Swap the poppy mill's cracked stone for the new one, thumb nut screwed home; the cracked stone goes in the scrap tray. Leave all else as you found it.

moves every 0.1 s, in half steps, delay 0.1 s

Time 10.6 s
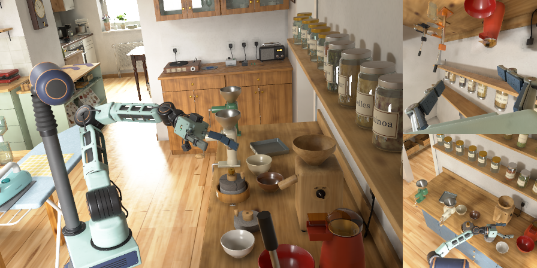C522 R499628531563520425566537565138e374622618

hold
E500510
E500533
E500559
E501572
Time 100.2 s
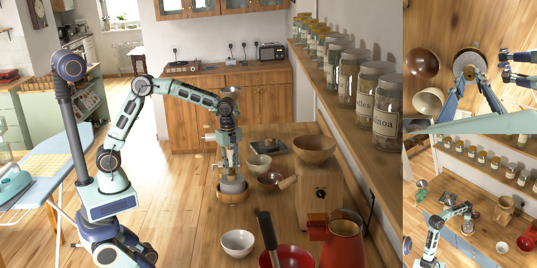C522 R508698633500600500405500468027e426603652

R502502496500612500500
R501502498500612500500
R501502498499610502500
R501502498499612502500
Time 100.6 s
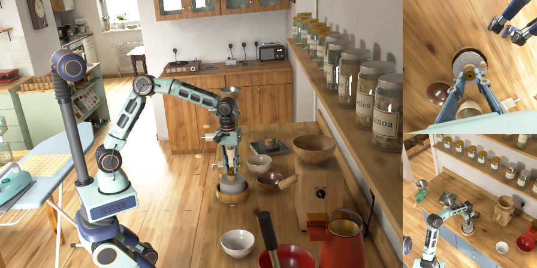C522 R508698633500600500413500550027e427604657

R501502498500604500511
R501502498500566500500
hold
hold
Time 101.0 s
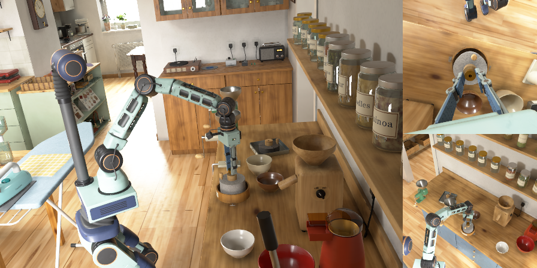C522 R508698633501600500465500594037e428606662

hold
hold
R500500500500454500500
R500500500500408500500
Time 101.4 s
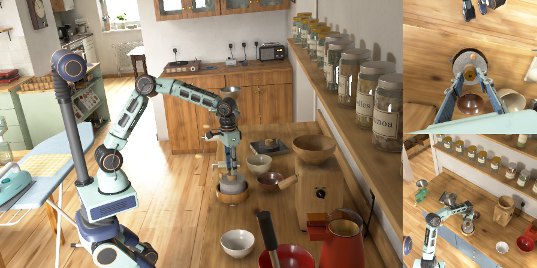C522 R508698633500600500463500593038e428606662

R500498500500388500500
R500498500500386500500
R500500500500388500500
R500500500500390500500
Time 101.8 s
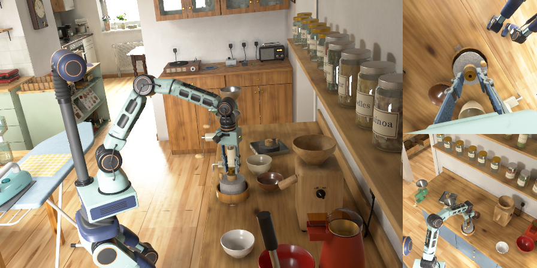C522 R508698633500600500407500536038e427604656

R500500500500388500500
R500500500500390500500
R500500500500390500500
R500500500502388501500
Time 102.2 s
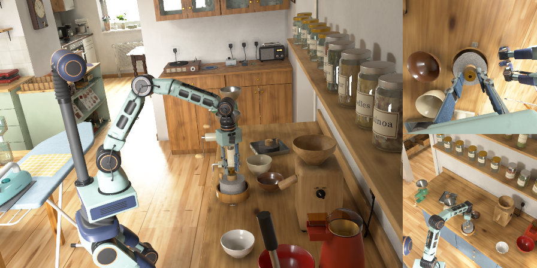C522 R508698633500600500411500454038e426603651

R500500500502388501500
R500500500500390500500
R500500500501388498500
R500500500500390500500
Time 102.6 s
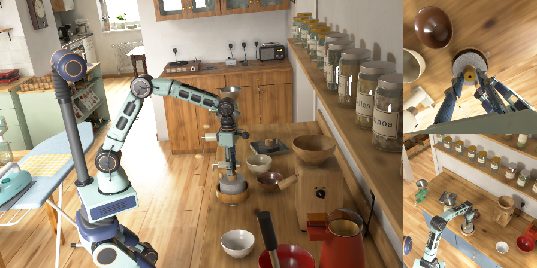C522 R508698633500600500474500404038e426602646

R501500498500388500500
R500500500500388500500
R498500499500388500500
R500500500500390500500
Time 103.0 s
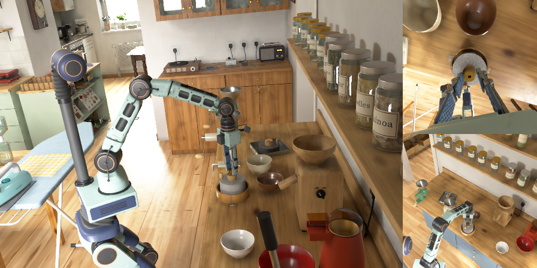C522 R508698633500600500555500416038e425602642

R500500500500390500500
R500500500500388500500
R500500500500390500500
R500500500500386500500
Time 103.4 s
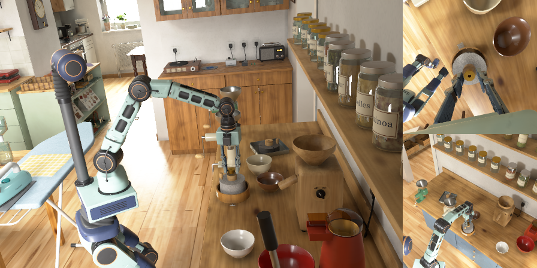C522 R508698633500600500599500484038e425602638

R500500500500388500500
R500500500500388500500
R500500500502388501500
R500500500502398501500
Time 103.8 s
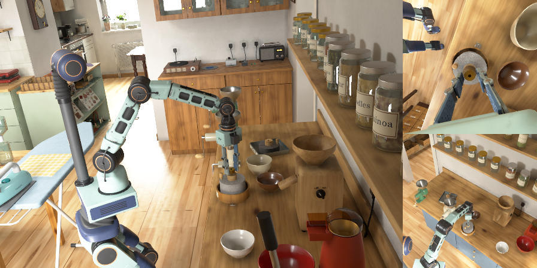C522 R508698633500600500578500563038e425602633

R500500500501434498500
R500500500501476498500
hold
R500500500500500500462
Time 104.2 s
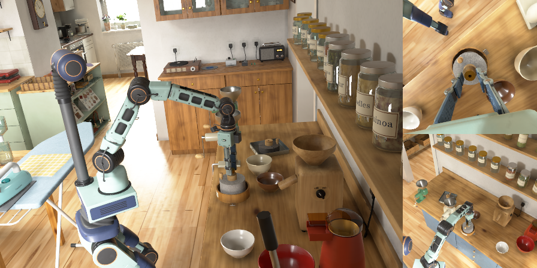C522 R508698633500600500547500588038e425602630

R500500500
hold
hold
hold
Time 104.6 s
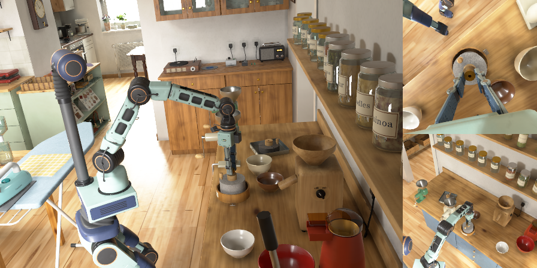C522 R508698633500600500547500588029e425602630

hold
R500500500500548500500
R500500500500594500500
R500500500499612502500
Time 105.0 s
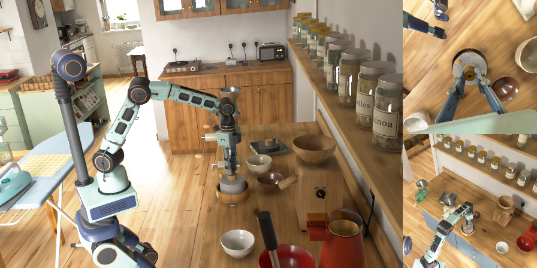C522 R508698633500600500566500575028e425602631

R500500500499612502500
R500500500500612500500
R500500500500612500500
R502500501499612502500
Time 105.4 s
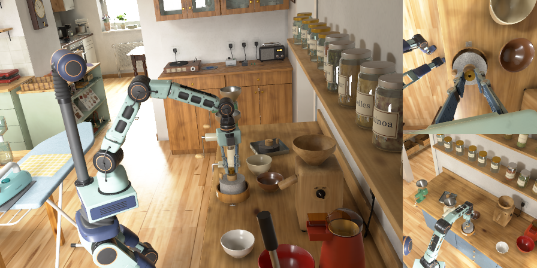C522 R508698633500600500600500501028e424601636

R502500501499614502500
R502500501500614500500
R503500499500612500500
R503500499500610500500
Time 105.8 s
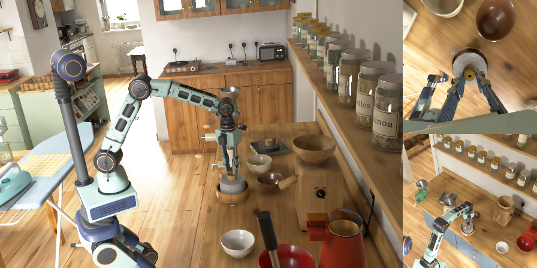C522 R508698633500600500567500426028e425601640

R503500499500612500500
R503500499500612500500
R503500499500612500500
R503500499500612500500
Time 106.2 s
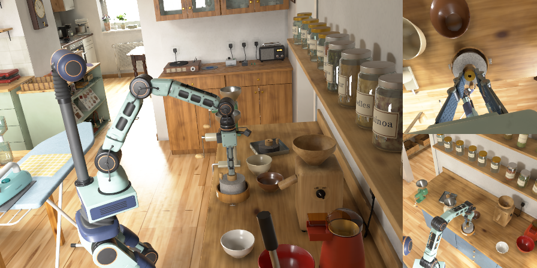C522 R508698633500600500491500400028e425602645

R503500499500614500500
R503500499500612500500
R504500497498612499500
R504500497498612499500
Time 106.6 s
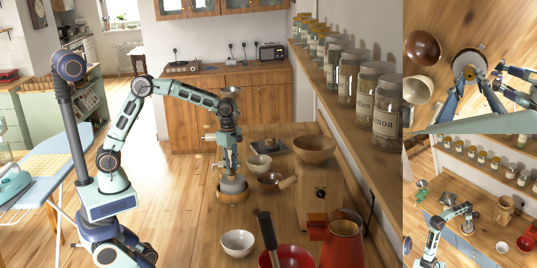C522 R508698633500600500420500440028e426602649

R502502496498612499500
R502502496500614500500
R502502496499612502500
R501502498497612501500
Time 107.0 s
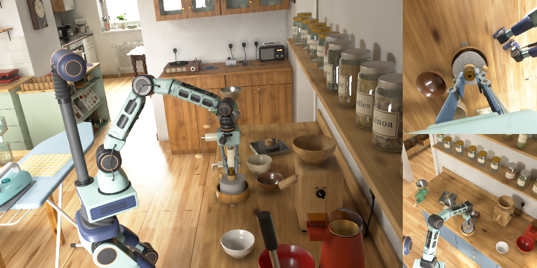C522 R508698633500600501402500520028e427603654

R501502498497612501500
R501502498500612500500
R501502498500604500510
R501500498499566502500
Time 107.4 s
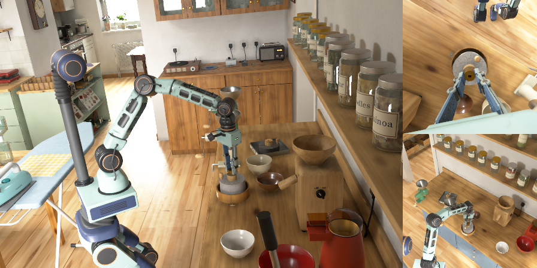C522 R508699633500600501449500586028e428605659

hold
hold
hold
hold
R500502500500454500500
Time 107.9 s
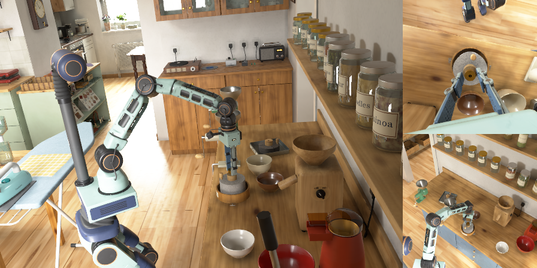C522 R508698633499600500466500594038e429606661

R500500500501408498500
R498500499501388498500
R498500499500386500500
R500500500500386500500
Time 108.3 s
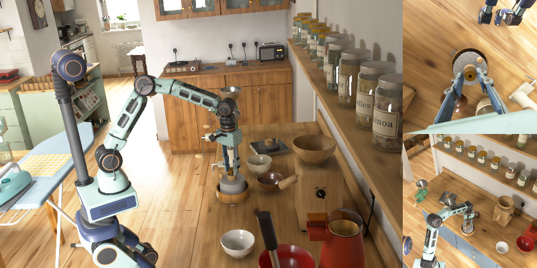C522 R508699633500600500423500564038e427604658

R502500501500386500500
R500500500500390500500
R500500500500390500500
R500500500500388500500
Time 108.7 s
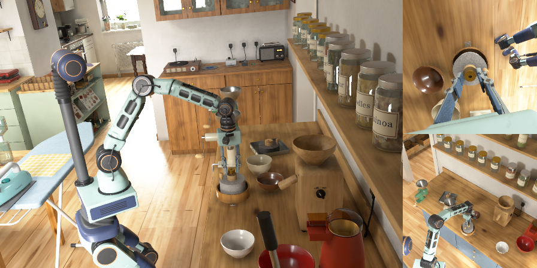C522 R508699633500600500401500485038e427603652

R500500500500386500500
R500500500502388501500
R500500500502388501500
R500498500500388500500
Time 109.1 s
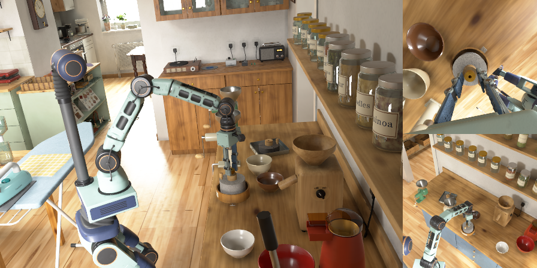C522 R508699633500600500446500416038e426602647

R500498500501388498500
R500500500500390500500
R500502500500386500500
R500500500500388500500
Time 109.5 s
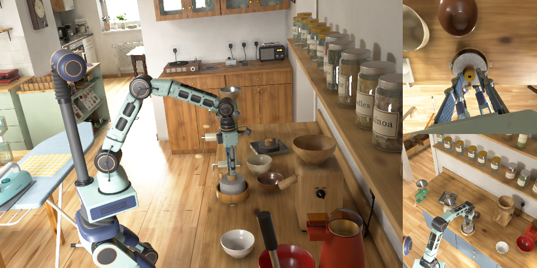C522 R508698633500600500526500403038e425602643

R498500499500390500500
R500500500500388500500
R500500500500388500500
R500500500500388500500
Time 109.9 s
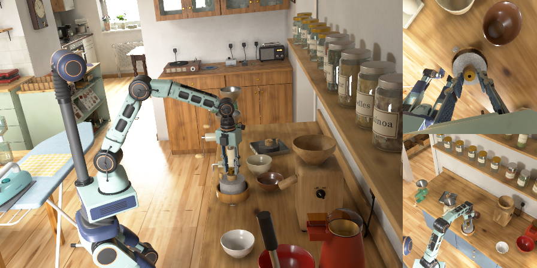C522 R508699633500600500589500454038e425602639

R500500500500388500500
R500500500500388500500
R500500500500388500500
R500500500502388501500
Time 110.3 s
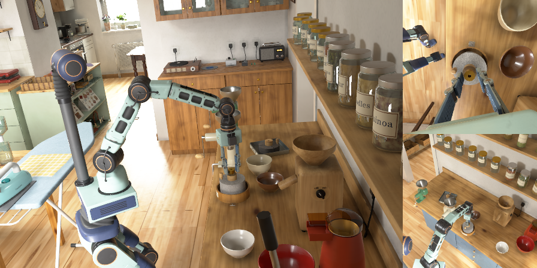C522 R508699633500600500593500536038e425602634

R500500500502394501500
R501500498501436498500
R500500500501476498500
hold
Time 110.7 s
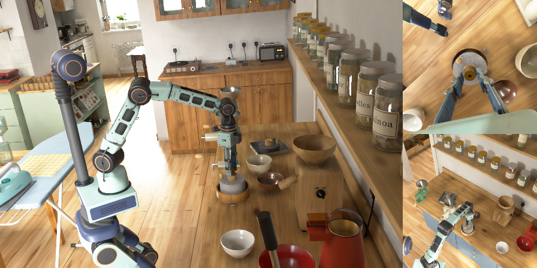C522 R508699633500600500549500587038e425602630

R500500500500500500462
hold
hold
hold
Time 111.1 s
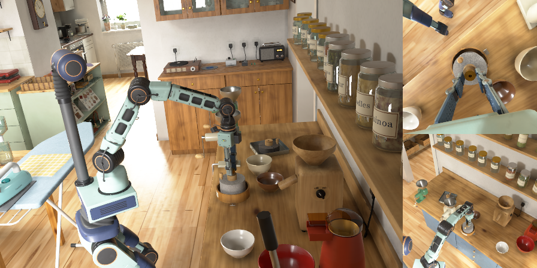C522 R508699633500600500547500588030e425602630

hold
R500500500
hold
hold
R500500500500548500500
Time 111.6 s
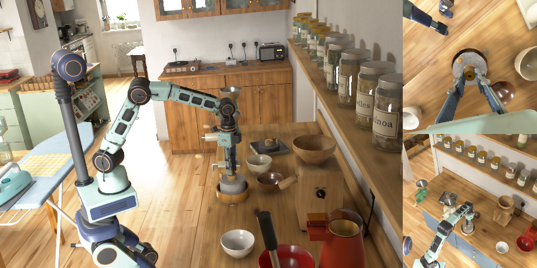C522 R508699633500600500547500588029e425602630

R500500500499594502500
R500500500499612502500
R500500500500610500500
R500500500499612502500
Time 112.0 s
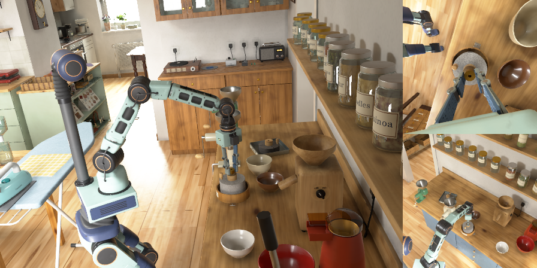C522 R508699633500600500591500541029e425602633

R502500501499612502500
R502500501499614502500
R502500501500612500500
R502500501500612500500
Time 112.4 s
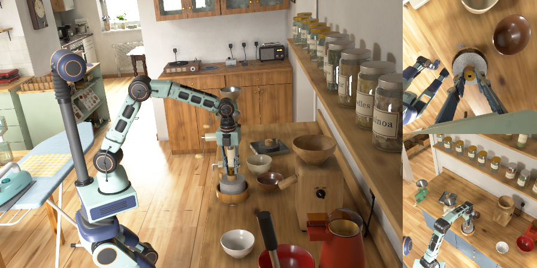C522 R508699633500600500592500460029e425602638

R502500501500612500500
R503500499500610500500
R503500499500612500500
R503500499500614500500
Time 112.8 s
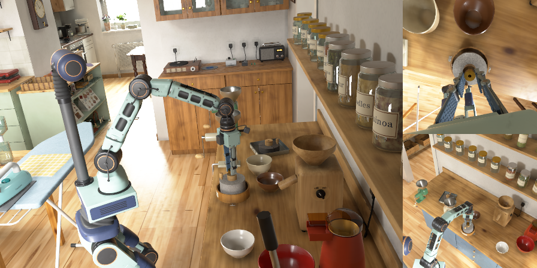C522 R508699633500600500532500405029e425601642

R503500499500612500500
R503500499500612500500
R503500499500612500500
R504498497500612500500
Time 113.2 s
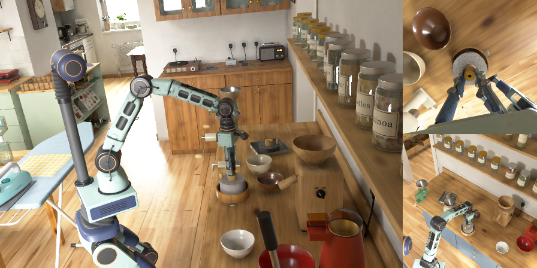C522 R508699633500600500451500413029e426602647

R504498497500614500500
R504498497498612499500
R502498496498610499500
R502498496500612500500
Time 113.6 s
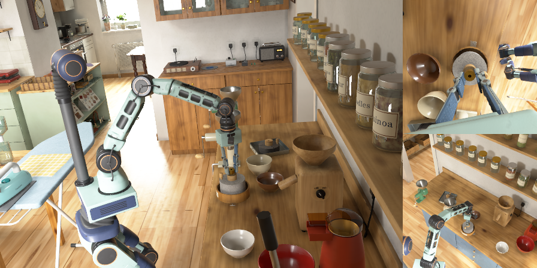C522 R508699633500600500402500478029e426603651

R502498496499612502500
R502498496497610501500
R501498498497612501500
R501498498500614500500
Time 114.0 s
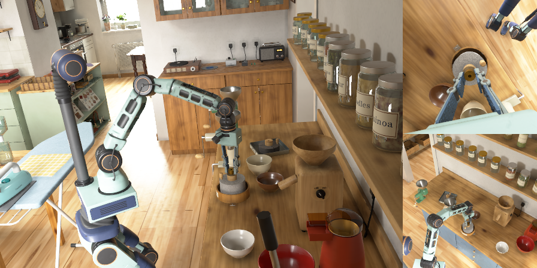C522 R508699633500600500419500558029e427604656

R501498498500604500510
R501498498499568502509
hold
R498500499500502500500
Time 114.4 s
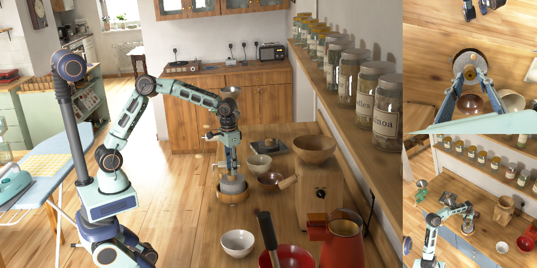C522 R508698633500600500466500594038e428606661

hold
R499500502500500500500
hold
hold
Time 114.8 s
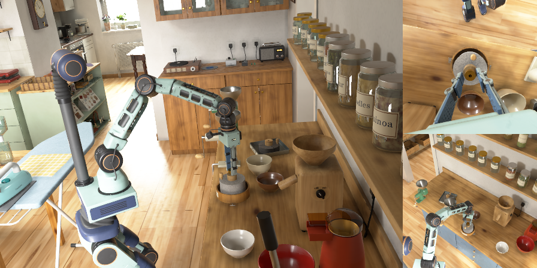C522 R508698633500600500466500594038e428606661

hold
R500500500500454500500
R500500500500406500500
R499500497500388500500
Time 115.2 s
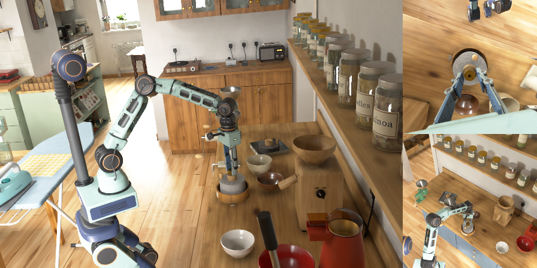C522 R508699633500600500446500584038e428606660

R501500498500388500500
R500500500500388500500
R500500500500388500500
R500500500500388500500
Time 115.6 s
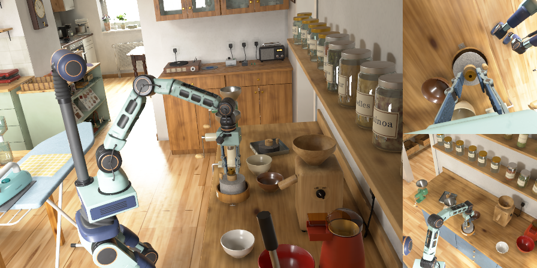C522 R508699633500600499401500516038e427604655

R500500500502388501500
R500500500502388501500
R500500500501388498500
R500500500501390498500
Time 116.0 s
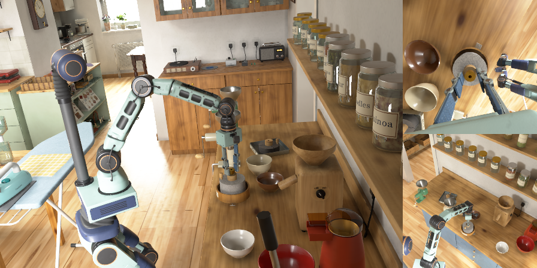C522 R508699633500600500422500437038e426603650

R500498500500386500500
R500500500500388500500
R500500500500388500500
R500500500500390500500
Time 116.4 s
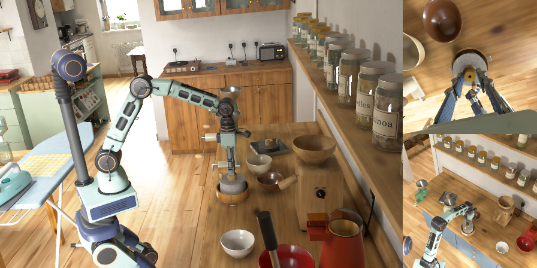C522 R508699633500600500495500400038e425602645

R500500500500388500500
R500500500500388500500
R500500500500386500500
R500500500500388500500
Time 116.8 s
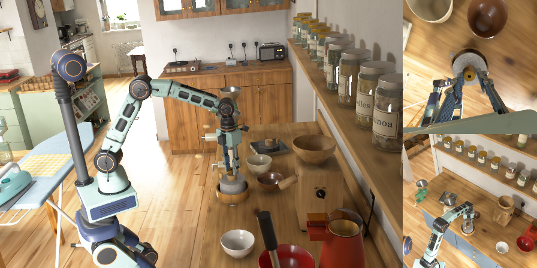C522 R508699633500600500571500429038e425602641

R500500500500390500500
R498500499500388500500
R500500500500388500500
R500500500500388500500
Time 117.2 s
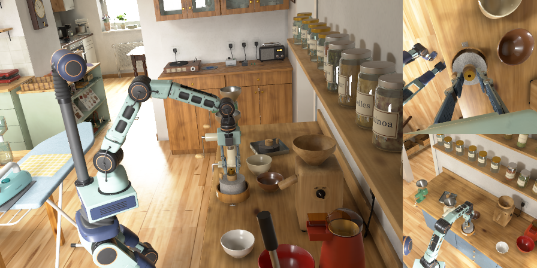C522 R508699633500600500600500505038e425602636

R500500500500390500500
R500500500500390500500
R500500500501396498500
R500500500501434498500
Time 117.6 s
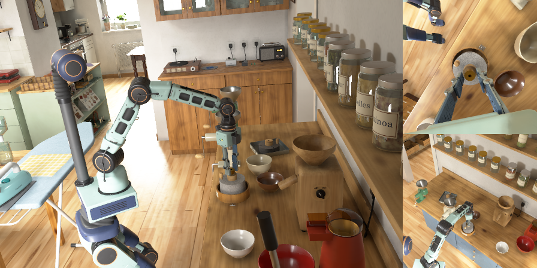C522 R508699633500600500564500577038e425602632

R500500500500476500500
hold
R500500500500500500462
hold
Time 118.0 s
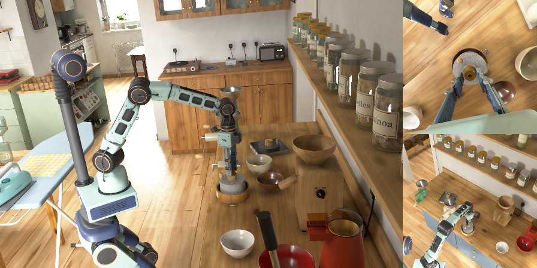C522 R508699633500600500547500588038e425602630

hold
R500500500
hold
hold
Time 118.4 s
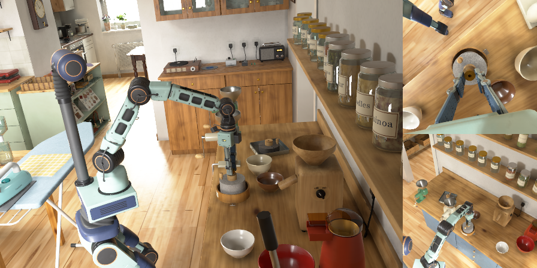C522 R508699633500600500547500588029e425602630

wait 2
R500500500500546500500
R500500500500594500500
R500500500500612500500
R500500500500612500500
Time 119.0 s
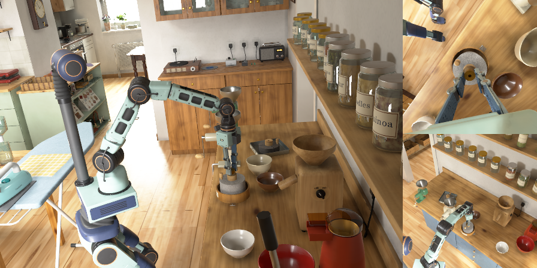C522 R508699633500600500574500567029e425602632

R500500500500612500500
R502500501500610500500
R502500501500612500500
R502500501500614500500
